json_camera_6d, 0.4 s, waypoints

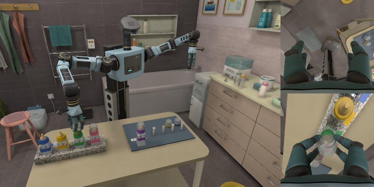R -359 190 995, 3 95 30, -69 -19 70, 28, tips 18 -22 131, 19 23 131, -19 23 131, -19 -23 131. L 421 -255 1462, 0 91 42, -21 41 -89, 112, tips 19 66 131, 19 -66 131, -19 -66 131, -19 66 131. Base. Camera 757, 0 -91 -42
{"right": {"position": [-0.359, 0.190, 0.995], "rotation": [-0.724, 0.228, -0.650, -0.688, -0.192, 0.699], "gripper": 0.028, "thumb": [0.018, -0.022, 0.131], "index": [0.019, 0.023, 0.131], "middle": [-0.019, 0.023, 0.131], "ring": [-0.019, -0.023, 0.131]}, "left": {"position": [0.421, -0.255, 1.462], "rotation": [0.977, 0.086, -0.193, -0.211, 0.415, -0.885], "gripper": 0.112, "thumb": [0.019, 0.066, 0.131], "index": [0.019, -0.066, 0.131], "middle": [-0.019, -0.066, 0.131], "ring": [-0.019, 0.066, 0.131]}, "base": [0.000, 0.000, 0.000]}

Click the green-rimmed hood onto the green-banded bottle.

{"right": {"position": [-0.359, 0.202, 1.002], "rotation": [-0.727, 0.193, -0.659, -0.683, -0.110, 0.722], "gripper": 0.013, "thumb": [0.019, -0.015, 0.129], "index": [0.020, 0.010, 0.127], "middle": [-0.018, 0.011, 0.126], "ring": [-0.018, -0.010, 0.127]}, "left": {"position": [0.421, -0.255, 1.462], "rotation": [0.977, 0.087, -0.193, -0.211, 0.414, -0.885], "gripper": 0.112, "thumb": [0.019, 0.066, 0.131], "index": [0.019, -0.066, 0.131], "middle": [-0.019, -0.066, 0.131], "ring": [-0.019, 0.066, 0.131]}, "base": [0.000, 0.000, 0.000]}
